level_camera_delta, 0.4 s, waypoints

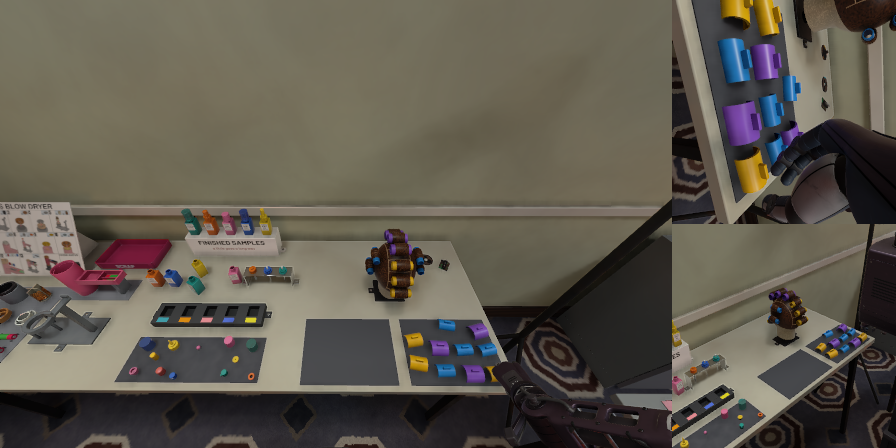R 447 727 187, 55 83 6, -29 12 95, 17, tips 12 25 104, 19 55 105, 5 55 105, -8 34 56, -18 33 50. Base. Head 0 42. Camera 1579, 0 67 74, 100 0 0

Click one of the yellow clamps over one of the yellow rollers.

R522510541507523524502t500498500i499500500m500500500r500500500l500500500 B500500500
